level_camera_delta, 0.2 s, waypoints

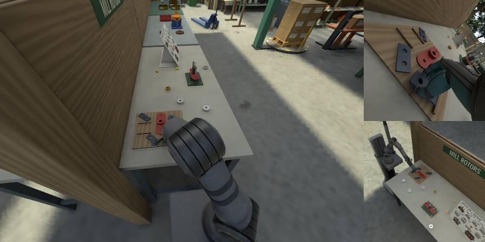R -85 646 435, 0 100 -2, -26 2 96, 29, tips 13 18 104, 18 60 105, 3 60 105. Base. Head -6 49. Camera 670, 0 75 66, 100 0 0

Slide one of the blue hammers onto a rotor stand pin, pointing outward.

R500498500500500500485t503530489i499479493m500488496 B500500500 E499500
